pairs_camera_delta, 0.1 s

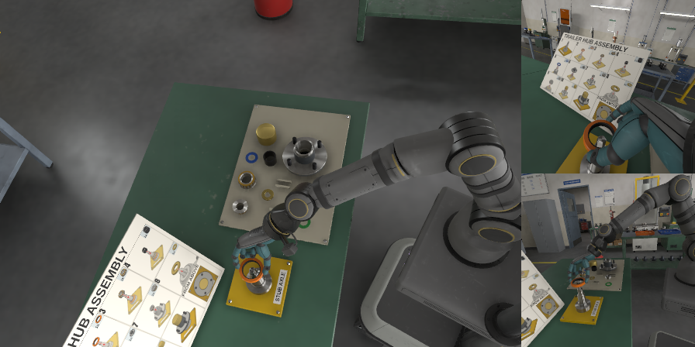R -21 211 944, -1 87 49, -96 -14 23, 34, tips 12 7 105, 12 71 106, 5 37 54. Base. Camera 1059, -14 -46 -88

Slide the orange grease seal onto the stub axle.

position x=+0 y=+1 z=+6 rotation rx=-0.8 ry=-0.1 rz=+0.2 grip=-14 thumb thumb_x=+0 thumb_y=+7 thumb_z=+0 index index_x=+1 index_y=-6 index_z=+0 middle middle_x=+0 middle_y=+0 middle_z=+0 | base forward=+0 left=+0 turn_left=+0.0
